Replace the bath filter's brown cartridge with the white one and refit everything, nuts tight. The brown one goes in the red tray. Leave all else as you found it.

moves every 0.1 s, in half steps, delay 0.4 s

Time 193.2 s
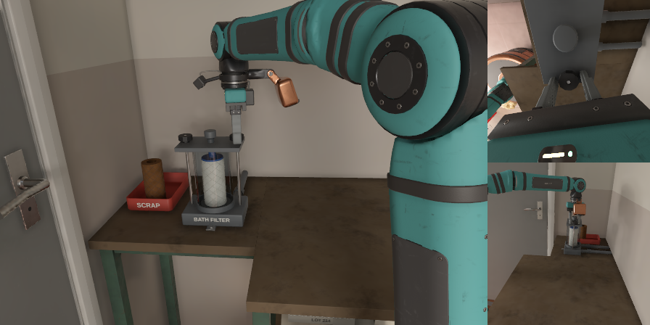C520 R495563460500600500484500599043

R502498498502356500500
R502498498502356500500
R500498498500356500500
R500498498500354500500
R500498498500354502500
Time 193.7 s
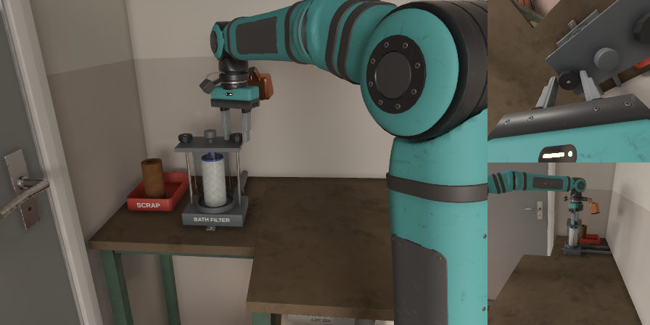C520 R495563460500600500414500550043

R500496498500354502500
R502496498500354502500
R502498498500354500500
R502498498500374500500
R500498498500416500500
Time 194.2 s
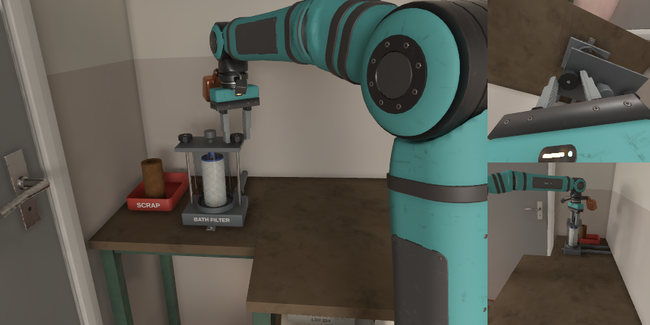C520 R495563460500600500415500448043

R500498498500456500500
hold
R500498498500496500460
R500498498500500500460
R500496498500500500460
